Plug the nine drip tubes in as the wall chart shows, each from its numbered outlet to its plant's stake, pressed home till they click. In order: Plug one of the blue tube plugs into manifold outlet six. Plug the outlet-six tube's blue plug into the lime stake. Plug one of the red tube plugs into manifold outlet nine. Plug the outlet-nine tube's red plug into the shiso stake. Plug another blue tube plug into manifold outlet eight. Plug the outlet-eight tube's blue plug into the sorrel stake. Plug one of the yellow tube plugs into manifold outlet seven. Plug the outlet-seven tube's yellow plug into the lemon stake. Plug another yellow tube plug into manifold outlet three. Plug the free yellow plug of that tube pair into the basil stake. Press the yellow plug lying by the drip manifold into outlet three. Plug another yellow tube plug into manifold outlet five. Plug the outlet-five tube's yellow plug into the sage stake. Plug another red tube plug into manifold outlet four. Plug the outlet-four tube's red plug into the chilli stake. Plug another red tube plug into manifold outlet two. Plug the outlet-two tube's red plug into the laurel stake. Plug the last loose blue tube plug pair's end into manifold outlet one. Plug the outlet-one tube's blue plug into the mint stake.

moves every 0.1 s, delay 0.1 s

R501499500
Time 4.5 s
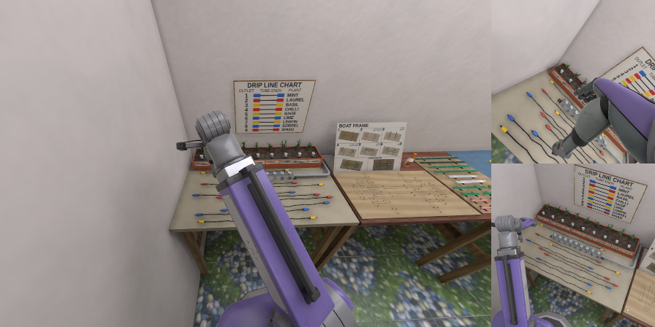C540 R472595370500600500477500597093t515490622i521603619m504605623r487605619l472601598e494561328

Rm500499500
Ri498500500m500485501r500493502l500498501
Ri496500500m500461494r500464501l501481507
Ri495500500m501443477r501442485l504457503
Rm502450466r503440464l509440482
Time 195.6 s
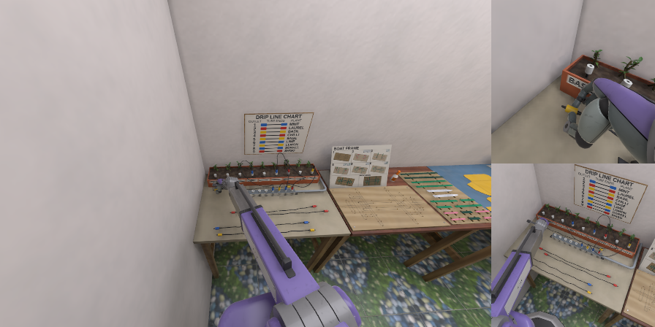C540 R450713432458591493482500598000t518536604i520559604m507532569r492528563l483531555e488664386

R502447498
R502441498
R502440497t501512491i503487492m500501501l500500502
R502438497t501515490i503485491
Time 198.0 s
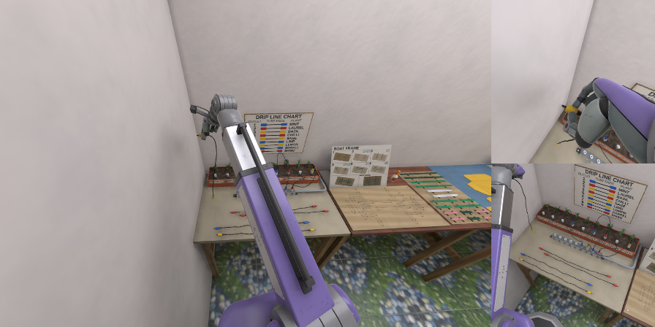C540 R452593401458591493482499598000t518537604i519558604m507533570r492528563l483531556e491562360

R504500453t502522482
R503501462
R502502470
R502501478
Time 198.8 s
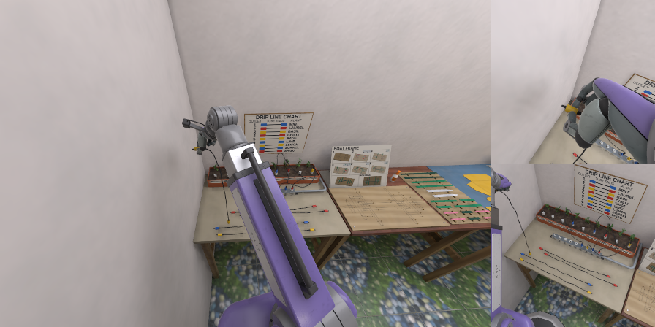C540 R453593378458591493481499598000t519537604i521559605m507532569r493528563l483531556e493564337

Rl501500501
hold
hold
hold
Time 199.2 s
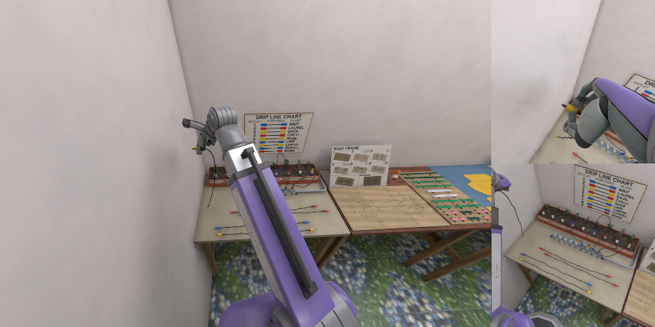C540 R453593378458591492481500598000t519537603i519560605m507532569r492528563l483531555e493564337

R502500500
hold
hold
hold
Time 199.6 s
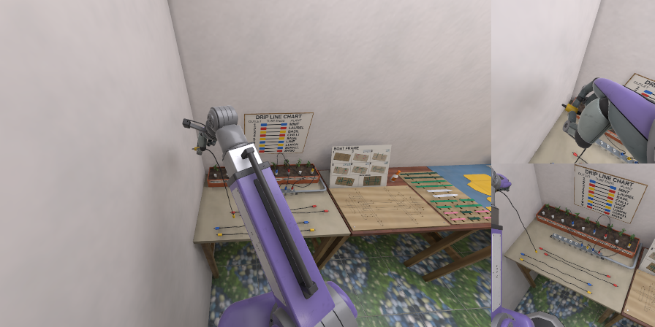C540 R454593378458590492481500598000t519537603i519560605m507532569r492528563l483531556e493564337

hold
hold
hold
R502503500
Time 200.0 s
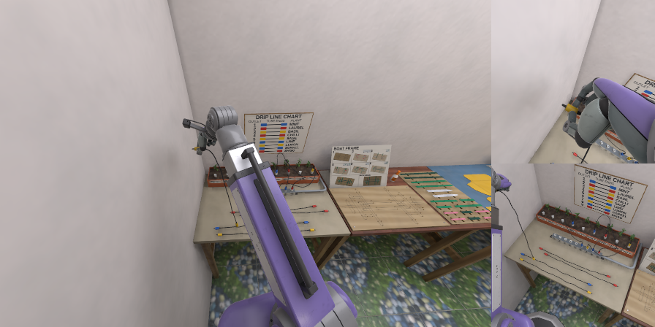C540 R454593378458591492481500598000t519537603i519560605m507532569r492528563l483531556e493564337

R503507501
R504511502
R505512503
R506515505t500510493i502489494m500501501l500500501
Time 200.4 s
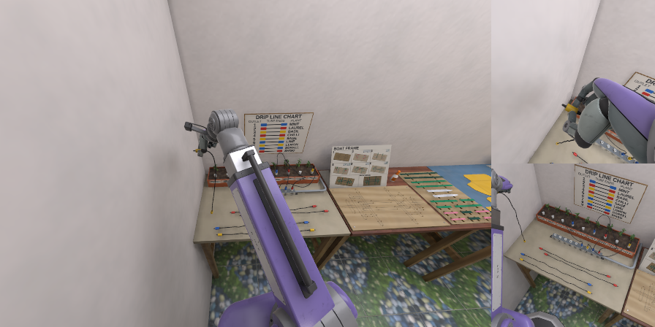C540 R454597379458590492481500598000t519537603i519560605m507532569r492528563l483531556e494566337

R506519507
R508526509
R509532511t500511492i499488493
R512539515500501498500
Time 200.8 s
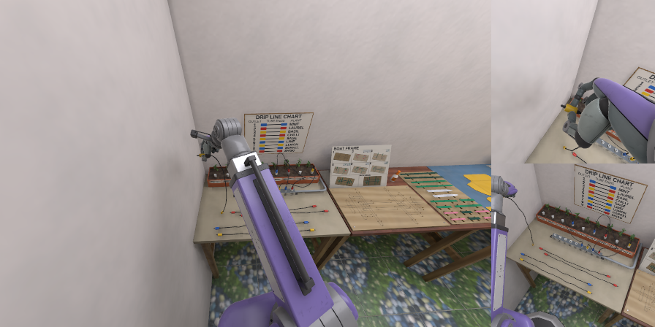C540 R456605382458590492481500598000t519536604i523559605m507533570r492528563l482531556e495572339

R515545517499502496500t501514490i497486491l501500501
R517547514498503490500t502517487i495486491
R519548510498505484500t503519485i497485490
R521546506497506480500t504521483i501483489
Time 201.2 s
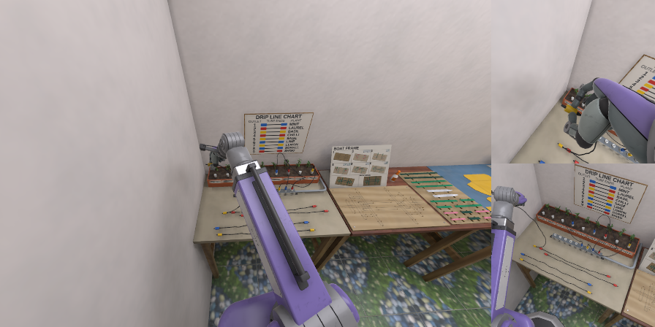C540 R462623387465593491484503599000t518536604i521557603m507533570r492528563l482531556e497585343

R524545504497506479500t504522481i503481487
R528543504497506479500
R532540506497506479500
R536535510497506479500
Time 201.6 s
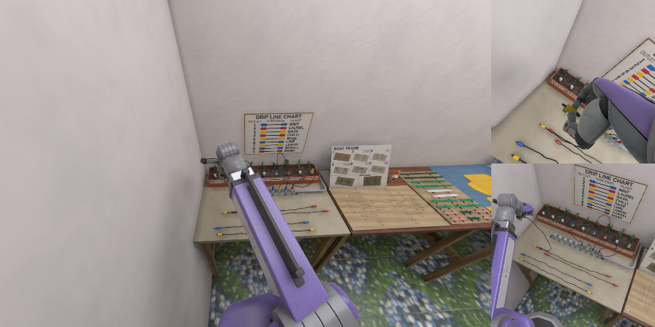C540 R472641389490599489493511599000t519537605i519557603m507533570r492528563l482531556e493594346

R538527516497506479500
R538516524497506479500
R536505531497506479500
R535499536496506479500
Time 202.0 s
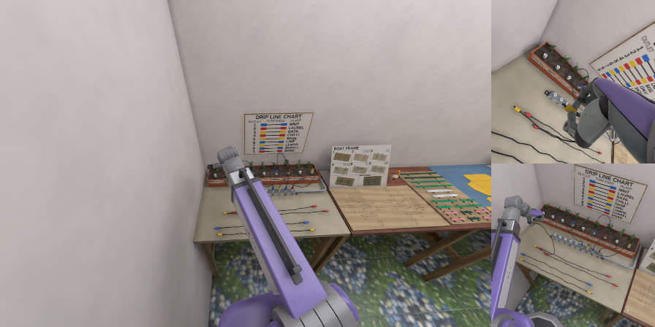C540 R487651396516597484505516599000t519537605i519557603m507533570r492528563l482531556e492602353

R535497539496506479500
R533499541497506479500
R532502542497506479500
R532507543497506479500
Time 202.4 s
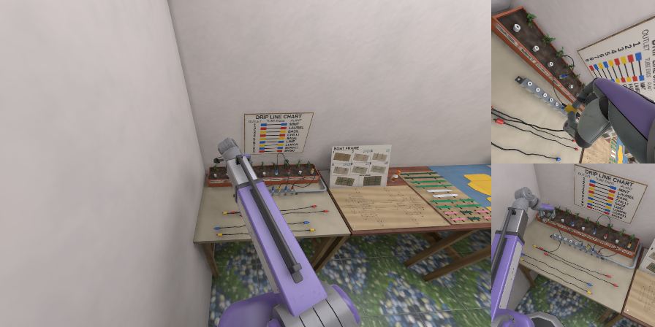C540 R501651411539589477517518597000t519537605i519557603m507533570r492528563l482531556e489603370

R530514540497506479500t502522479i504482487
R525526534497506479500
R518538525497505480500
R511548516497505480500
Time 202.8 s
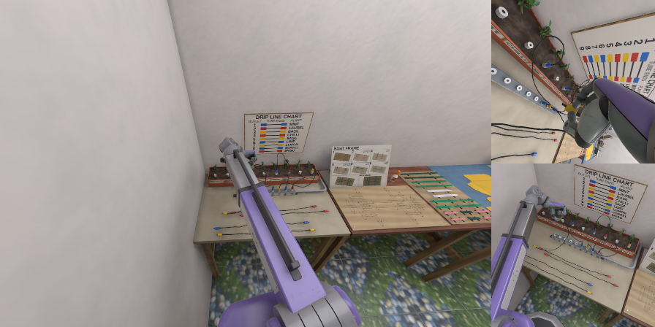C540 R512658425559574468530517594000t519537605i519558604m507533570r492528563l482531556e486612389

R505552509497505479500
R501555505497506479500
R500556503497505480500
R500556501498505483500
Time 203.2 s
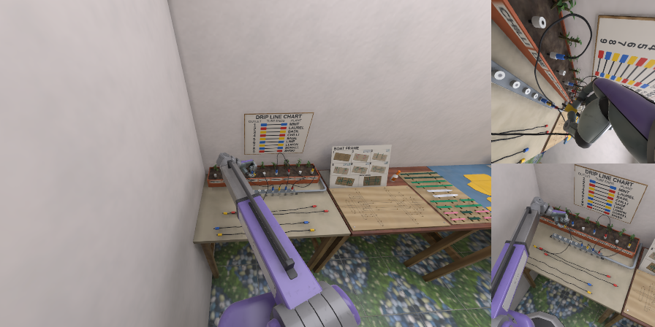C540 R514678428574554460540512591000t519537605i519558604m507533570r492528563l482531556e479638399

R500555500498504486500
R500547500499502492500
R500540500
R501530499
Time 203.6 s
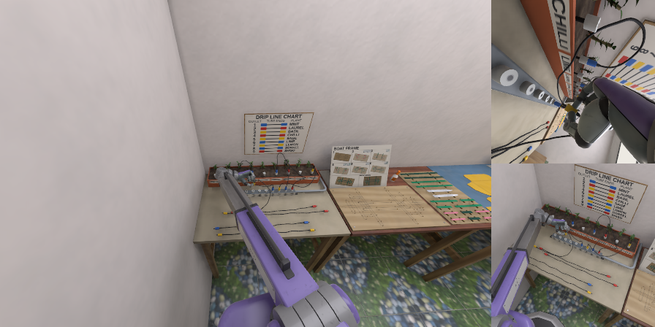C540 R515699429580540455546507589000t519537605i519558604m507533570r492528563l482531556e473667403

R501522499
R501512499t502519482i503485491m500500499
Rt501515486i502489495m500499499r500500498l501500499
R501500499t500511489i501493498
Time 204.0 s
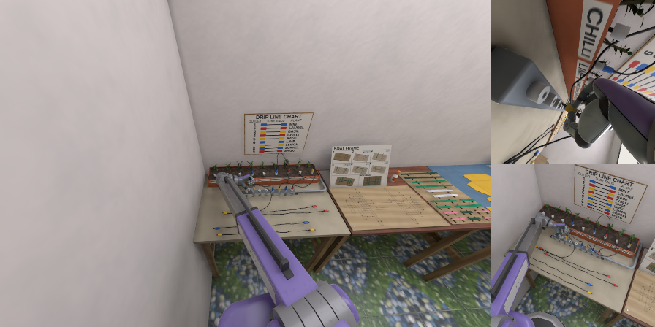C540 R515705429580540455546507589000t519537605i519558604m507533570r492528563l482531556e473672403

R501499499r500500499l501500500
Ri501491496l501500501
hold
hold
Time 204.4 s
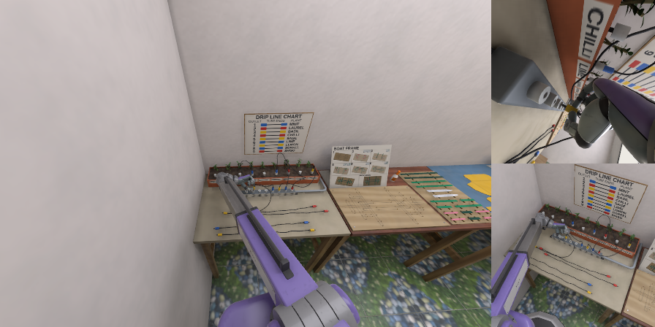C540 R515706429580540456546507589000t518538604i519560606m507532569r492528563l483531555e473672403

hold
R498499499499500494500
R495500498498500490500
R495502499498500491500i502489494m500501501r500501500l501500502
